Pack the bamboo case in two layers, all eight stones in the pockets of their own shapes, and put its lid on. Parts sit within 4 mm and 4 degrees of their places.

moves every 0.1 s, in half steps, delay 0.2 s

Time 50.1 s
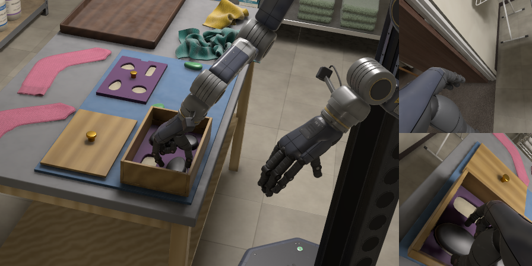C535 R503737567527596494407528522036t515512624i514582625m506544570r490541560l478539555e551681635 L559680487500600500593500537096t515512623i521394624m504394625r487393622l472396602e647672506

Rr500500502
Rm500500501r500500502
Rr500500502l501500502
hold
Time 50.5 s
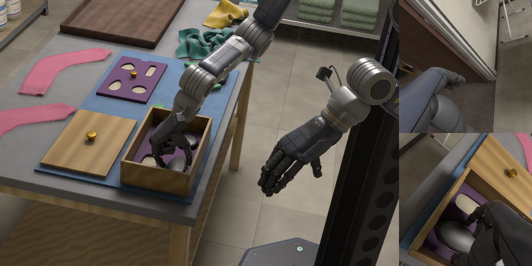C535 R503737567534594492409534522036t515512624i515582625m506544574r490541565l479539558e550681635 L559680487500600500593500537096t515512623i521394624m504394625r487393622l472396602e647672506

Rr500499501
Rl500500501
R501500503
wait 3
R501484507
R501466512e494498508
R504450530501500503500
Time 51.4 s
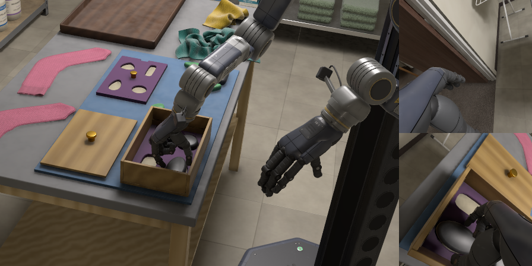C535 R503736568533594492409534521036t515512624i515582625m506544574r490540566l478539559e550681636 L559680487500600500593500537096t515512623i521394624m504394625r487393622l472396602e647672506

R507444547500500504500
R507464536
Re515506496
R501498503e514504484
